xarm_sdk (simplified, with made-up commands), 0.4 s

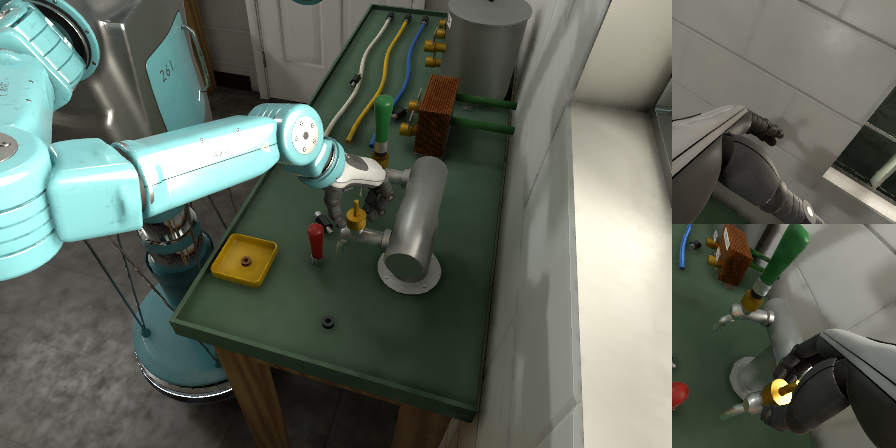R 456 -263 197, -1 0 -100, 88 47 -1, 33, tips 15 23 124, 24 71 125, 7 71 126. L 486 -3 551, 36 -86 -35, -92 -38 -1, 96, tips 15 12 123, 21 -106 124, 4 -106 125. Base. Camera 453 -746 704, -4 68 -74, 100 4 -2
right.set_servo_cartesian([455.8, -263.0, 196.7, -179.3, -0.1, 118.3])
right.set_gripper_position(288)
right.move_thumb(14.6, 23.1, 124.4)
right.move_index(24.2, 70.5, 125.3)
right.move_middle(6.6, 70.8, 125.6)
left.set_servo_cartesian([486.1, -3.3, 550.8, -177.9, -69.4, -69.5])
left.set_gripper_position(850)
left.move_thumb(15.2, 11.9, 123.1)
left.move_index(21.2, -105.6, 124.3)
left.move_middle(4.1, -106.2, 125.3)
base.move(0.0, 0.0, 0.0)

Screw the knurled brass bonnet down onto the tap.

right.set_servo_cartesian([457.1, -264.1, 197.4, -179.5, -0.2, 151.2])
right.move_thumb(14.8, 23.2, 124.4)
right.move_index(24.2, 70.7, 125.3)
right.move_middle(6.6, 70.9, 125.6)
left.set_servo_cartesian([486.1, -3.4, 550.9, -177.9, -69.4, -69.5])
